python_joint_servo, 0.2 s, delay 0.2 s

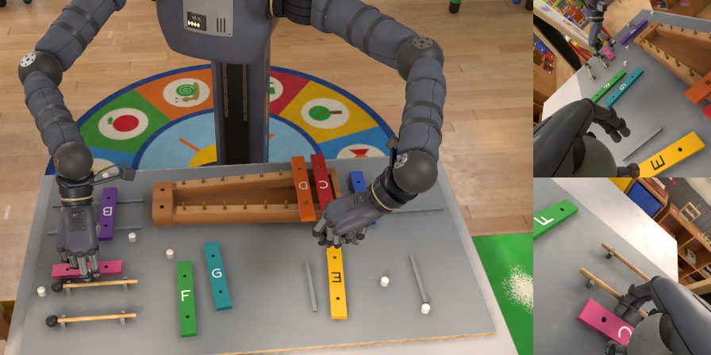R joints 68 18 -72 67 50 -57 28, 694 -55 28, 0 0 -100, 93 36 0, 35, tips 15 22 124, 23 71 125, 6 71 125, -10 40 66, -22 39 59. L joints 93 59 -96 57 130 -80 -80, 579 424 140, 0 0 -100, -27 96 0, 35, tips 16 -22 124, 23 -72 126, 6 -72 125, -10 -40 66, -21 -39 60. Torso joints 634. Camera 1389 499 1104, -68 -19 -71, -28 96 1
right.servo_j([1.183, 0.322, -1.250, 1.161, 0.877, -1.001, 0.485])
right.gripper.move(0.035)
right.move_thumb(0.015, 0.022, 0.124)
right.move_index(0.023, 0.071, 0.125)
right.move_middle(0.006, 0.071, 0.125)
right.move_ring(-0.010, 0.040, 0.066)
right.move_little(-0.022, 0.039, 0.059)
left.servo_j([1.620, 1.026, -1.675, 0.993, 2.261, -1.404, -1.403])
left.gripper.move(0.035)
left.move_thumb(0.016, -0.022, 0.124)
left.move_index(0.023, -0.072, 0.126)
left.move_middle(0.006, -0.072, 0.125)
left.move_ring(-0.010, -0.040, 0.066)
left.move_little(-0.021, -0.039, 0.060)
torso.move(0.634)

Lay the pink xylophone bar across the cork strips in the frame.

right.servo_j([1.179, 0.353, -1.239, 1.167, 0.901, -1.002, 0.453])
right.move_index(0.023, 0.072, 0.125)
right.move_middle(0.006, 0.072, 0.126)
right.move_little(-0.021, 0.039, 0.059)
left.servo_j([1.620, 1.026, -1.675, 0.992, 2.262, -1.404, -1.403])
left.gripper.move(0.034)
left.move_thumb(0.015, -0.022, 0.124)
left.move_middle(0.006, -0.071, 0.125)
left.move_ring(-0.010, -0.040, 0.065)
left.move_little(-0.021, -0.039, 0.059)
